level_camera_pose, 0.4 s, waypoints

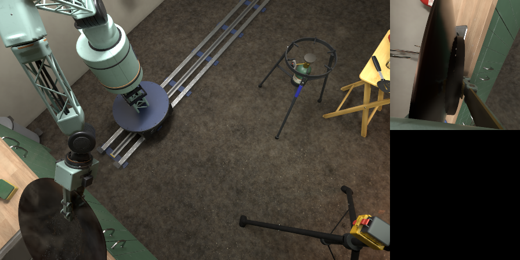R -576 929 76, -36 65 -67, 31 76 57, 16. Base. Camera 1981, -9 91 40, 100 10 0
R356732269464565433531576557016 B500500500

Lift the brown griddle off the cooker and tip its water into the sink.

R356731269463565433531576557000
